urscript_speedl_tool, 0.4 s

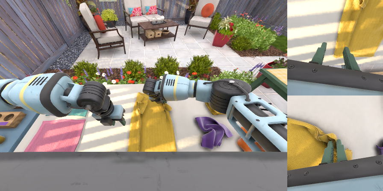R 141 546 383, 51 85 16, 86 -49 -16, 9. L -119 441 186, 18 98 0, 98 -18 -8, 44. Base. Head 0 52. Camera 1362, 0 78 62, 100 0 0

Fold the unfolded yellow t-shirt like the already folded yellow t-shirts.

speedl(in_tool([0.000, 0.008, 0.005, 0.22, -0.02, 0.00]), a=5) # right
rq_move(189) # right
speedl(in_tool([0.000, 0.000, 0.000, 0.00, 0.00, 0.00]), a=5) # left
rq_move(154) # left
set_base([0.000, 0.000, 0.000])
set_head([0.00, 0.00])
